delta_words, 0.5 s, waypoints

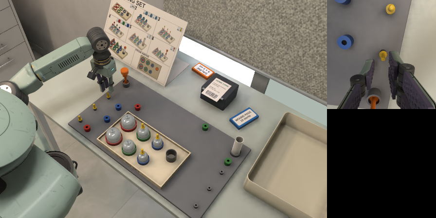R -229 962 910, 0 100 0, -86 0 51, 22. Base. Camera 1044, 0 77 64, 100 0 0

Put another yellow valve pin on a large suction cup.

R left 1 down 27 away 5 tipaway 0 B500500500
